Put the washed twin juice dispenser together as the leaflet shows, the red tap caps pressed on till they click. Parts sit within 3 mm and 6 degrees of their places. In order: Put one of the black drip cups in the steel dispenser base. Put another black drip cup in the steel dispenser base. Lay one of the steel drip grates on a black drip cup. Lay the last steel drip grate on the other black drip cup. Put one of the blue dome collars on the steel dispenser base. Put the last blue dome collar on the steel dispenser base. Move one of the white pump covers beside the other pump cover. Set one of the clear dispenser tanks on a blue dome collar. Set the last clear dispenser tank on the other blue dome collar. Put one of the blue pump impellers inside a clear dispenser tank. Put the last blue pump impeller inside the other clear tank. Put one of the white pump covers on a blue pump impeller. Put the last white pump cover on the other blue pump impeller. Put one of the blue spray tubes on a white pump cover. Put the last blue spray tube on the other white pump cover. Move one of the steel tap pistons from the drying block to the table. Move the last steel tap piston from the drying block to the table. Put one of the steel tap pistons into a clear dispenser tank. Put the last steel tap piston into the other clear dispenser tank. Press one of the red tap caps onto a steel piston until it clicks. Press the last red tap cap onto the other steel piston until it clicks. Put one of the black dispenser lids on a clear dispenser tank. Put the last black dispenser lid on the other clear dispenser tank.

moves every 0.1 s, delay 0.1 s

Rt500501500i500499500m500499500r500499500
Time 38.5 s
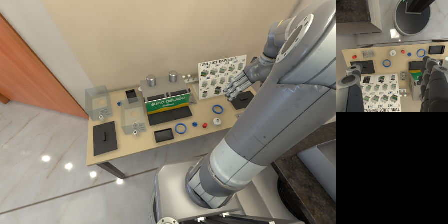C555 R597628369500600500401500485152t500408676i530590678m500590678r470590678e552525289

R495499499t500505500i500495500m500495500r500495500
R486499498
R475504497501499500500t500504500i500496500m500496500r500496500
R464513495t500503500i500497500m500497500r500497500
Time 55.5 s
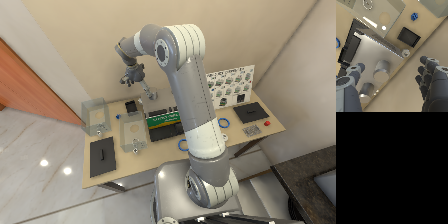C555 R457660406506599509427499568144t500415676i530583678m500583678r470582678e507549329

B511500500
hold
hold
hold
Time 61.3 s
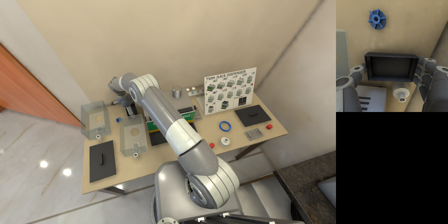C555 R427718408509599505463499593124t500423676i530571678m500571678r470571678e478596343

R503457496
R505451493500498500500
R506450490500497500500
R508451486499496499500e514460488
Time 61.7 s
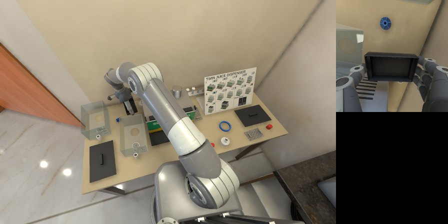C555 R429698405508599506460498591124t500423676i530571678m500571678r470571678e482579339

R510452482499496499500e516460486
R512455479499495499500
R514457475499493500500
R517460472500491500500
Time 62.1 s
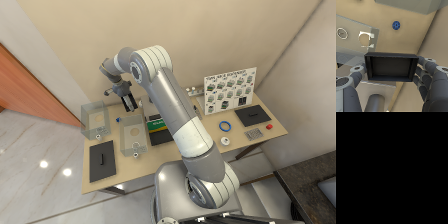C555 R434677396508599507452498588124t500423676i530571678m500571678r470571678e490559331

R520463469500490499500
R522467465499489499500
R523472464499488499500
R526476463499487499500
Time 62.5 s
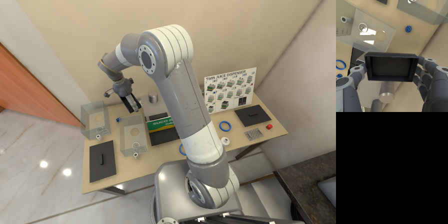C555 R444663381507599509437497578124t500423676i530571678m500571678r470571678e501542318

R527480461499485499500
R530485460499484499500
R531491459499482499500
R533497461499480499500
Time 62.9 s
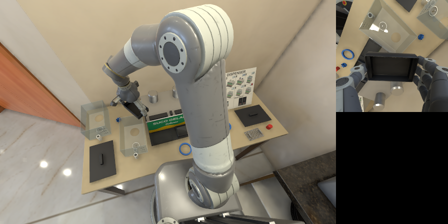C555 R457656364505599510420497559124t500423676i530571678m500571678r470571678e514530302

R535503463499478499500
R536512466499476500500
R537521471499475500500
R535530480499474499500
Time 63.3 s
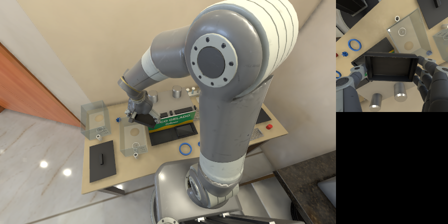C555 R473661349501599511404497526124t500423676i530571678m500571678r470571678e523524290

R531537488499475499500
R526542495499478499500
R523545501500480500500
R518547505500483500500
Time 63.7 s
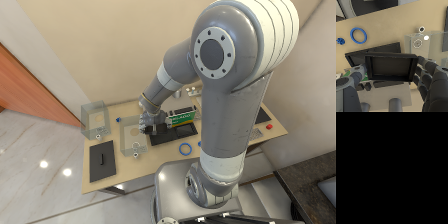C555 R485679346497599510400498490124t500423676i530571678m500571678r470571678e523527300

R514548506500487500500
R509548506500490500500
R506545505501493500500
R504535504501496500500
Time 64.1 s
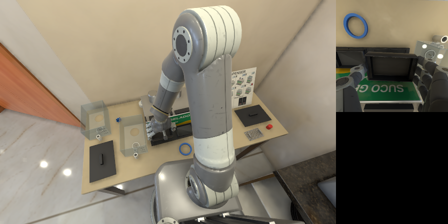C555 R490701348495599509404498474124t500423676i530571678m500571678r470571678e513538319

R501523502
R501511501
hold
R500500500
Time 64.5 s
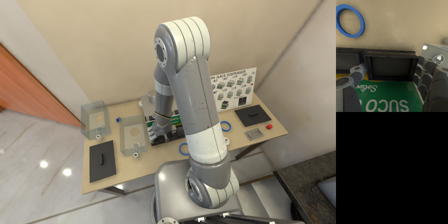C555 R491707349495599509404498472124t500423676i530571678m500571678r470571678e507543323

hold
R499501501
R499508504502500499500
R498516507504501498500
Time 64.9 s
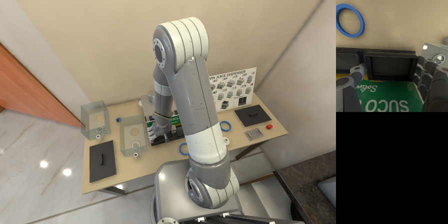C555 R490709350496599511404499472124t500423676i530571678m500571678r470571678e503544323

R496517508504501498500
R497514507504500498500
R499509502
R499504498
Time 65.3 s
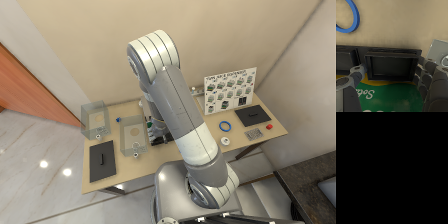C555 R489716352498599515404503473124t500423676i530571678m500571678r470571678e490550321

R499502499498500500500
R500502500496500501500
R501503502497500502500
R501503502498500501500
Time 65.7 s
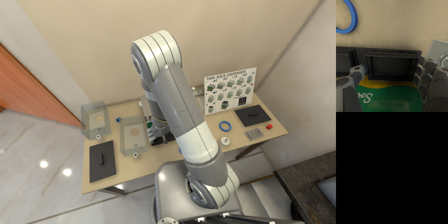C555 R489717352497599512404500473124t500423676i530571678m500571678r470571678e494551325

hold
hold
R501500500
hold
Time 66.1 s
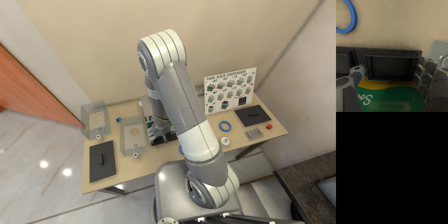C555 R489717352497599511404500473124t500423676i530571678m500571678r470571678e496551327

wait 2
R500500500t500514502i500492501m500492501r500493501
Rt500501500i500500501m500500501r500500501
Rt500499500i500501500m500501500r500501500
Rt500498500i500502500m500502500r500502500
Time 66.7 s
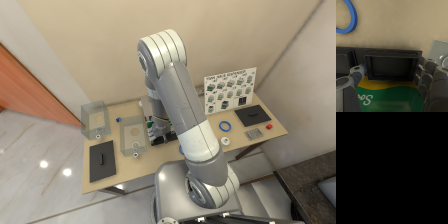C555 R489717352497599511404500473127t500422675i530572678m500572678r470572678e496551327

Rt500497500i500503500m500503500r500503500
Rt500493500i500508500m500509500r500508500
Rt500495500i500508500
Rt500498501i500505500m500505500
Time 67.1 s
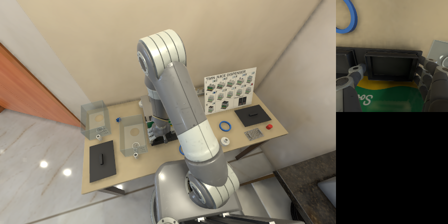C555 R489717352497599511404500473139t500417675i530578678m500579678r470578678e496551327

hold
hold
Rt500501500
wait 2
R503490500t500499500r500501500
